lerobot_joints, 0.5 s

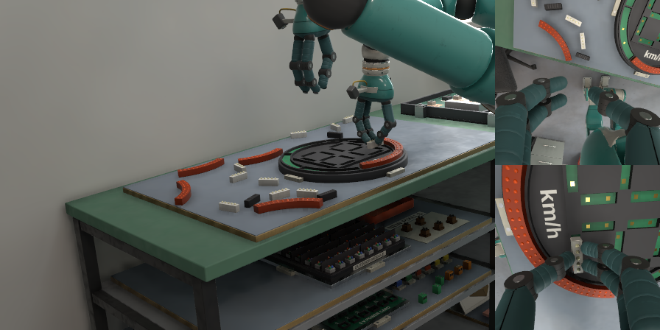R joints 132 51 -90 104 102 -79 91, 487 -43 74, 6 0 -100, 98 -20 6, 6, tips 0 -12 145, 12 12 146, -12 12 146. L joints 154 83 -95 106 -58 100 -35, 450 236 251, 0 0 -100, 0 -100 0, 24, tips 0 21 145, 12 -20 146, -12 -20 146. Torso joints 353. Base. Camera -251 1291 463, 62 -74 -27, -78 -62 -9
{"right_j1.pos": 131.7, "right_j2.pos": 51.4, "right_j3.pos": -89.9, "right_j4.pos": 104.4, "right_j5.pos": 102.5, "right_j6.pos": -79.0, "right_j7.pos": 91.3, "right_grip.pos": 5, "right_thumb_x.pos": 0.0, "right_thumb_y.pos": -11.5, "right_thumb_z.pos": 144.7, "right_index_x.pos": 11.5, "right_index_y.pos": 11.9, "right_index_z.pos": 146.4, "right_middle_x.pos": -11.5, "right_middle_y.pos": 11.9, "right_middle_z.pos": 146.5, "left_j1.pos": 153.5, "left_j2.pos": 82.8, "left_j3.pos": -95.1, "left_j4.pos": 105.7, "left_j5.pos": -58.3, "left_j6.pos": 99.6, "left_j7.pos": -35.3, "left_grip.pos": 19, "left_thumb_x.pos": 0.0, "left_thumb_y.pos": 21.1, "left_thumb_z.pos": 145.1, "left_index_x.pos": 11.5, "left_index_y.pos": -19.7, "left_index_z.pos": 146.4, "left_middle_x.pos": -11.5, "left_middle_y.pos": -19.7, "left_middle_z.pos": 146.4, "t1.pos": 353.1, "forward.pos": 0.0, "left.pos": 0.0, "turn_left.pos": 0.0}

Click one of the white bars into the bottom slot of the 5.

{"right_j1.pos": 130.6, "right_j2.pos": 51.8, "right_j3.pos": -90.7, "right_j4.pos": 106.3, "right_j5.pos": 99.7, "right_j6.pos": -77.3, "right_j7.pos": 93.4, "right_grip.pos": 0, "right_thumb_x.pos": 0.0, "right_thumb_y.pos": 2.7, "right_thumb_z.pos": 138.0, "right_index_x.pos": 11.5, "right_index_y.pos": -0.7, "right_index_z.pos": 141.4, "right_middle_x.pos": -11.5, "right_middle_y.pos": -0.8, "right_middle_z.pos": 141.5, "left_j1.pos": 153.5, "left_j2.pos": 82.8, "left_j3.pos": -95.1, "left_j4.pos": 105.7, "left_j5.pos": -58.3, "left_j6.pos": 99.6, "left_j7.pos": -35.3, "left_grip.pos": 19, "left_thumb_x.pos": 0.0, "left_thumb_y.pos": 21.0, "left_thumb_z.pos": 145.1, "left_index_x.pos": 11.5, "left_index_y.pos": -19.9, "left_index_z.pos": 146.4, "left_middle_x.pos": -11.5, "left_middle_y.pos": -19.9, "left_middle_z.pos": 146.4, "t1.pos": 353.1, "forward.pos": 0.0, "left.pos": 0.0, "turn_left.pos": 0.0}
